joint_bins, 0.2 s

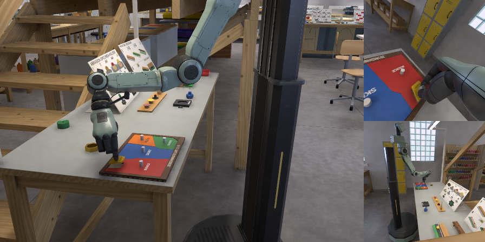R joints -10 22 70 37 -92 -79, 549 206 52, -12 -2 -99, -4 100 -2, 2, tips 20 41 148, 22 69 150, 8 54 76, -13 52 67. Torso joints 817. Base. Camera 473 1267 585, -14 -92 -36, -99 15 0

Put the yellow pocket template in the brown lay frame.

128 128 126 128 130 127 0 128 128 128 128 128 128 128 128 128 128 128 128 128 128 128 128
